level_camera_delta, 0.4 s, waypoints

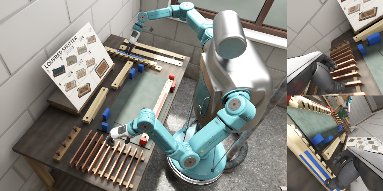R -24 960 1215, -22 97 6, -37 -3 -93, 50, tips 15 14 124, 21 79 125, 4 80 125. L -47 917 501, 0 100 0, 100 0 6, 45, tips 15 -17 124, 21 -77 125, 4 -77 126. Base. Camera 1040, 5 76 65, 100 -7 0

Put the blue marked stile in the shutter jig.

R500504498504500503501t500500500i500500500m500500500 L500500500500500500501t500500500i500499500m500500500 B500500500
